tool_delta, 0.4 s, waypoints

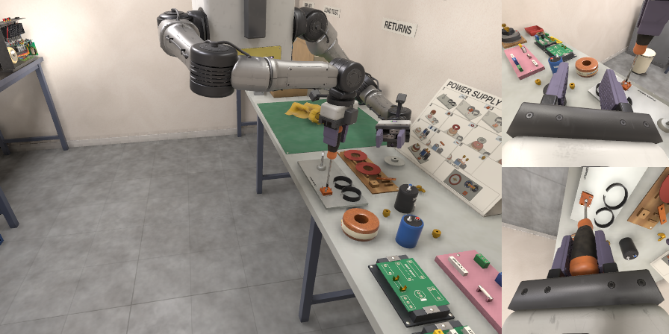R 230 383 781, -1 100 -2, 76 2 65, 29. L 404 413 829, -50 1 -87, -85 21 49, 46. Base. Camera 1429, 0 52 85, 100 0 0

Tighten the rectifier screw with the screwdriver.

R500500506500500500471 L500500500500500500500 B500500500
